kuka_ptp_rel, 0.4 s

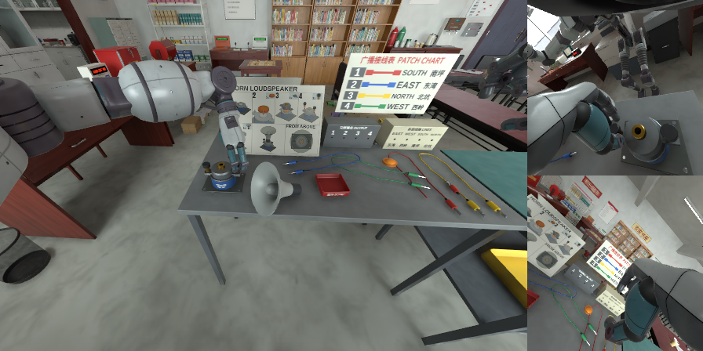R joints 83 75 -16 130 59 -81 33, 662 -395 1144, 40 -13 -91, 91 12 39, 40, tips 22 17 145, 22 99 147, 9 54 93. L joints 129 41 -97 83 130 -95 -104, 722 181 898, 1 -1 -100, 82 57 0, 29, tips 22 -33 153, 30 -82 154, 5 -83 154. Torso joints 316. Base. Camera 252 12 1273, 74 11 -66, 14 -99 0

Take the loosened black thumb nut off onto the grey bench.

R: PTP_REL {A1 0.27, A2 -0.11, A3 0.00, A4 -0.08, A5 0.08, A6 -0.19, A7 -0.10}
R: GRIP(39.9)
L: PTP_REL {A1 6.72, A2 -8.54, A3 -10.55, A4 -0.55, A5 -7.51, A6 -13.38, A7 -38.99}
L: GRIP(25.7)
L: SET_thumb({thumb_x -0.5, thumb_y -3.8, thumb_z 0.7})
L: SET_index({index_x -0.7, index_y 2.6, index_z 0.0})
L: SET_middle({middle_x 0.0, middle_y 2.0, middle_z 0.0})
SET_torso({t1 -1.4})
